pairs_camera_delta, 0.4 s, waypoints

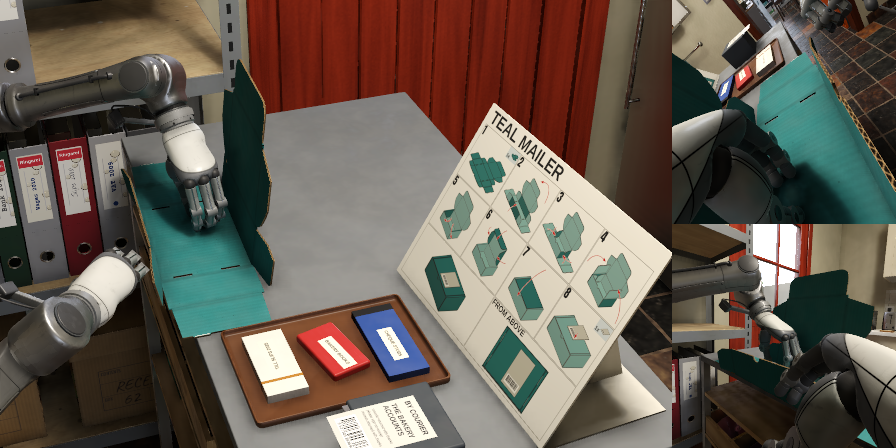R -341 90 1585, -21 20 96, 63 -72 29, 45, tips 14 20 134, 25 81 136, 7 81 135, -12 81 131. L -232 -14 1804, 8 82 57, -51 -46 73, 28, tips 15 -28 135, 25 -73 135, 6 -73 135, -11 -73 131. Base. Camera 1864, 0 -83 -55

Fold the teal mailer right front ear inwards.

R: position x=+1 y=+7 z=-4 rotation rx=+8.1 ry=-1.8 rz=+35.9 grip=-1 thumb thumb_x=+0 thumb_y=+0 thumb_z=+0 index index_x=+0 index_y=+1 index_z=+0 middle middle_x=+0 middle_y=+0 middle_z=+0 ring ring_x=+0 ring_y=+0 ring_z=+0 | L: position x=-1 y=+9 z=+7 rotation rx=-1.1 ry=+0.1 rz=-0.1 grip=+4 thumb thumb_x=-1 thumb_y=+4 thumb_z=+1 index index_x=+0 index_y=+1 index_z=+0 middle middle_x=+0 middle_y=-1 middle_z=+0 ring ring_x=+0 ring_y=+0 ring_z=+0 | base forward=+0 left=+0 turn_left=+0.0
